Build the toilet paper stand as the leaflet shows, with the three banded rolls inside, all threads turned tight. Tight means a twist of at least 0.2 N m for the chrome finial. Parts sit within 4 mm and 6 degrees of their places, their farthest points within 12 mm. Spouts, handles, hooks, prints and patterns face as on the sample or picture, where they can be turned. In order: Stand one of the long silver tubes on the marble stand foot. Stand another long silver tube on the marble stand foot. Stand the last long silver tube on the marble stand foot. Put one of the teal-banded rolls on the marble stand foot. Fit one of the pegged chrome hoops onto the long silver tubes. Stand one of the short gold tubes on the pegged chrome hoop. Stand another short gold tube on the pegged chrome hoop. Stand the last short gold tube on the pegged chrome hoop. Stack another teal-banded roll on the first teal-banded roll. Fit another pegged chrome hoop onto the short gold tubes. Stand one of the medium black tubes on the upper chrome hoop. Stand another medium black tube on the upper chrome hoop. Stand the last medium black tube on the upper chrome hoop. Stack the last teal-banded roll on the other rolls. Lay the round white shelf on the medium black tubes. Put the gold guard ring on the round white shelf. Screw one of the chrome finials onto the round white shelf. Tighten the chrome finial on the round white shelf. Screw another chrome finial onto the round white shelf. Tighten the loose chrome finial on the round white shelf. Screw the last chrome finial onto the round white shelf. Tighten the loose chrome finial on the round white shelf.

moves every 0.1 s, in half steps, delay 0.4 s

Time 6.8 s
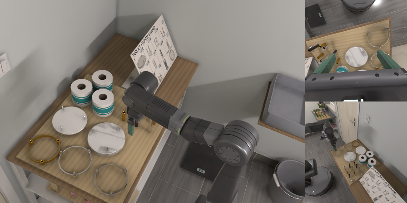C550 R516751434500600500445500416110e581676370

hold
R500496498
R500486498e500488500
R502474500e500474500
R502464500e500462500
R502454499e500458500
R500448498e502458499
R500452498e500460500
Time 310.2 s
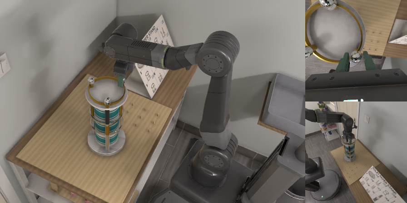C550 R496730471500600500522500598037e563637418

R502500500500396500500
R502500499500396500500
R502498499500396500500
R500498498500396500500
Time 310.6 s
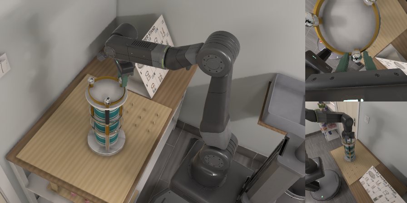C550 R496730471500600500452500588037e563637418

R500498498500396500500
R502500499500396500500
R502500500500396500500
R502498500500396500500
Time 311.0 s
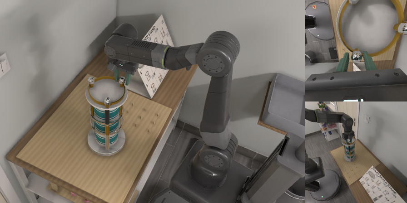C550 R496730471500600500404500527037e563637418

R502498499500406500500
R502498499500424500500
R502500499500448500463
R502500500500476500500
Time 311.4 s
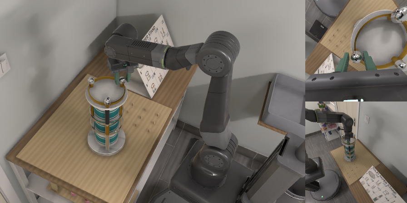C550 R496730471500600500413500451037e563637418

hold
R500498498
hold
hold
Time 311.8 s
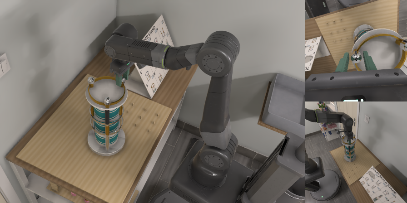C550 R496730471500600500447500415037e564637418

R502498499500516500500
R502498499500544500500
R502498499500574500500
R502498499500598500500
R502498499500612500500
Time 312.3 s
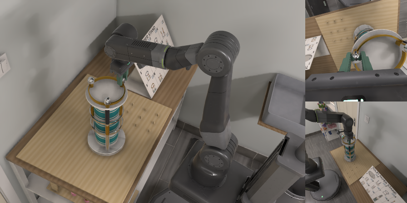C550 R496730471500600500448500415025e563637418

R502498499500616500500
R502498499500616500500
R502498499500616500500
R504498499500604500500
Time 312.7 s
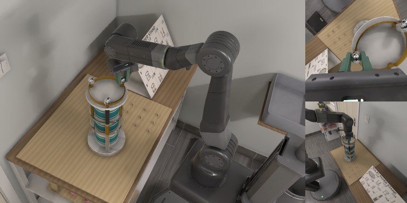C550 R496730471500600500412500452025e564637418

R504498499500586500500
R504498499500558500500
R504498499500528500500
hold
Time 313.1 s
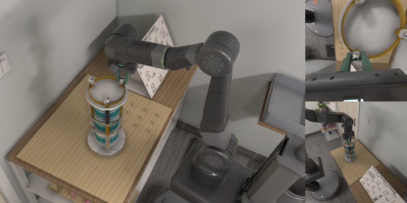C550 R496731471500600500407500537025e564637418

hold
R502498500500520500500
R502498500500542500500
R502498500500560500500
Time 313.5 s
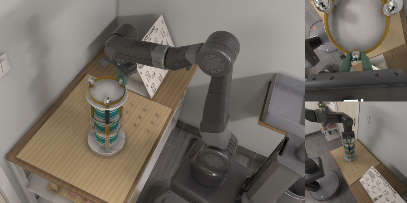C550 R496731471500600500432500573025e564637418

R502498499500568500500
R502498499500564500500
R502498500500550502500
R502498500500528502500
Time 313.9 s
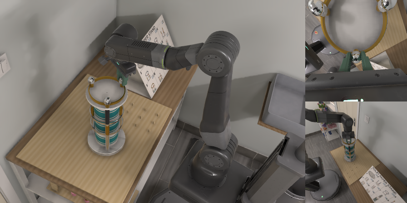C550 R496731471500600500440500580025e563637418

R502498499500510500500
hold
hold
R500498500500500500514
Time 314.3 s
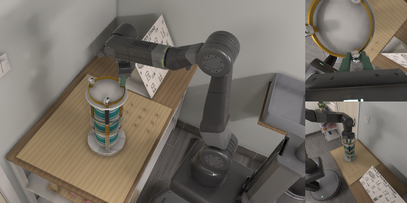C550 R496730471500600500481500598027e564637418

hold
hold
hold
hold
R502500499
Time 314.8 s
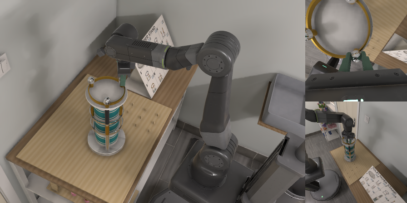C550 R496730471500600500489500599026e564637418

R502498499
R502482499
R500466498500500500508
R490458489
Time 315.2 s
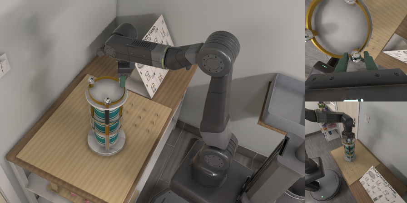C550 R496730471500600500489500599040e563637418

R475458477500500500519
R453464464
R441476455500500500508
R448484461
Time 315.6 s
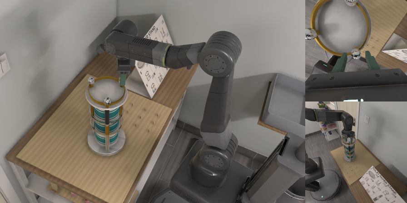C550 R496727471500600500489500599048e565637418

R465488473
R485494486
hold
hold
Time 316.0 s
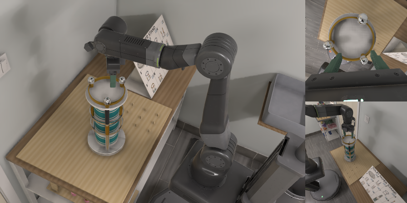C550 R485719463500600500489500599075e562637416

hold
hold
R502510499
R502524499
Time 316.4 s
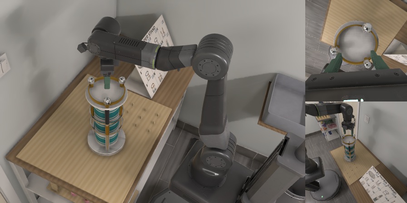C550 R481718461500600500489500599075e559638415

R502544500
R502556500
R502560500
R502554500
R502538500
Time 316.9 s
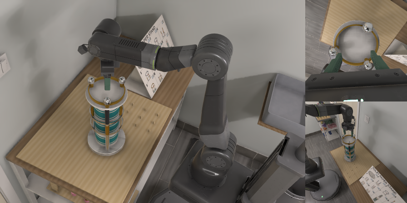C550 R481720461500600500489500599075e559638416

R502524499
R502518499
R502516499
R500514500500498500500
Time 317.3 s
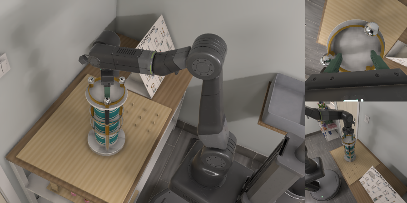C550 R481733461500600500489500599075e555640417

R500514500500494500500
R498514501500492500500
R498514501500492500500
hold
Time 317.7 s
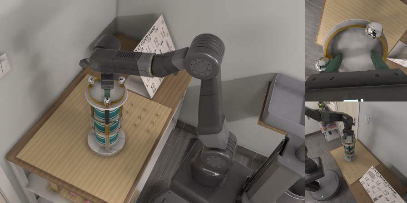C550 R481737461500600500489500599075e554640417

R498512500
R500502500
R500488500
R500462500
